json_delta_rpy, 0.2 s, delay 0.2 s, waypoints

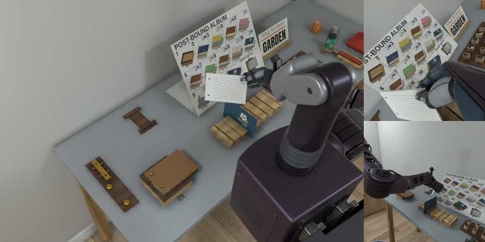R 524 -312 1016, 54 72 -44, 62 -69 -37, 0, tips 14 34 104, 20 45 105, 4 44 105, -10 43 102, -24 42 92. Base. Camera -155 359 1895, 55 -34 -77, -53 -85 0

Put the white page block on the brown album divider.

{"arm": {"position": {"x": 17.8, "y": 47.8, "z": -20.0}, "rotation": {"roll": 7.6, "pitch": 12.8, "yaw": 11.8}, "thumb": {"thumb_x": 1.1, "thumb_y": 26.2, "thumb_z": -14.1}, "index": {"index_x": -3.9, "index_y": -16.6, "index_z": -8.7}, "middle": {"middle_x": 0.1, "middle_y": -7.1, "middle_z": -3.8}, "ring": {"ring_x": 0.4, "ring_y": -2.7, "ring_z": -1.2}}}
